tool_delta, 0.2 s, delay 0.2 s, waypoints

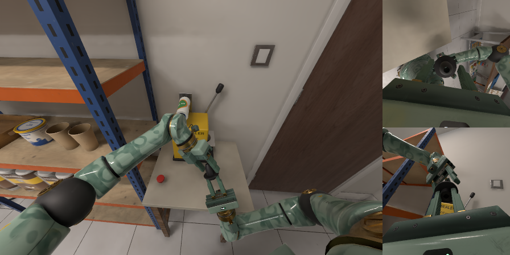R 79 440 257, -36 -77 53, 92 -39 7, 25. L 65 410 278, 57 79 -20, 67 -60 -44, 58. Base. Head -22 38. Camera 647, 0 62 79, 100 0 0

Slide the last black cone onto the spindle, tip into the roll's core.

R486488503497480501475 L500495454501500499500 B500500500 E500500
